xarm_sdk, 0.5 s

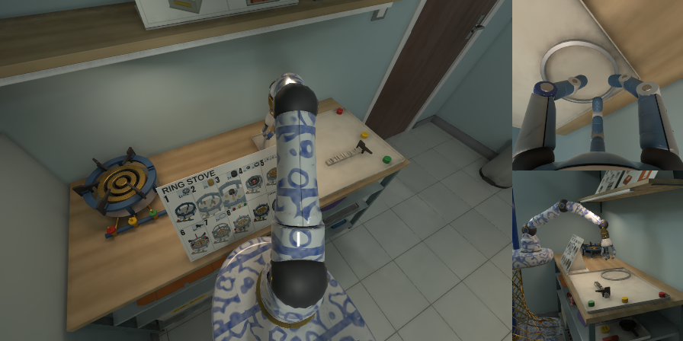R 613 -286 924, 14 -8 -99, 96 27 11, 37, tips 0 -26 146, 23 13 146, -23 13 146. Base. Camera 7 117 1600, 55 -28 -79, -46 -89 0
arm.set_servo_cartesian([613.1, -286.0, 924.2, 173.6, 6.4, 104.8])
arm.set_gripper_position(222)
arm.move_thumb(0.0, -26.2, 146.2)
arm.move_index(23.4, 13.1, 146.1)
arm.move_middle(-23.2, 13.3, 146.5)
base.move(0.0, 0.0, 0.0)

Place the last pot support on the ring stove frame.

arm.set_servo_cartesian([613.0, -286.2, 924.2, 173.6, 6.4, 104.8])
arm.set_gripper_position(223)
arm.move_index(23.5, 13.1, 146.1)
arm.move_middle(-23.4, 13.3, 146.4)
base.move(-4.5, -104.3, 0.0)
